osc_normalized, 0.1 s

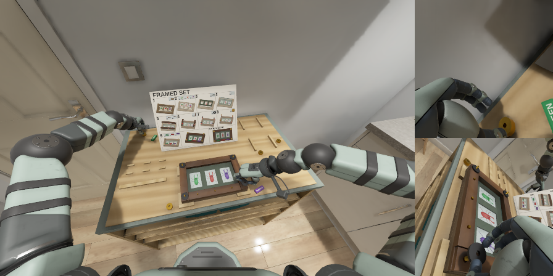R 380 -148 925, 0 0 -100, 32 95 0, 12, tips 14 22 91, 15 55 92, 5 38 54, -8 35 49. L 700 368 907, 13 2 -99, -97 -19 -14, 34, tips 13 -16 105, 20 -62 105, 5 -62 105, -8 -34 56. Base. Head 0 47. Camera 134 0 1450, 68 0 -73, 0 -100 0

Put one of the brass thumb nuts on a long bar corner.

[0.003, 0.004, -0.002, 0.000, 0.000, 0.000, 1.00, 0.000, 0.000, 0.000, 0.000, 0.000, 0.000, 0.000, 0.000, 0.000, 0.000, 0.000, 0.000, 0.000, 0.000, 0.000, 0.000, 0.000, 0.000, 0.17, 0.000, 0.000, 0.000, 0.000, 0.000, 0.000, 0.000, 0.000, 0.000, 0.000, 0.000, 0.000, 0.000, 0.000, 0.000, 0.000, 0.000]
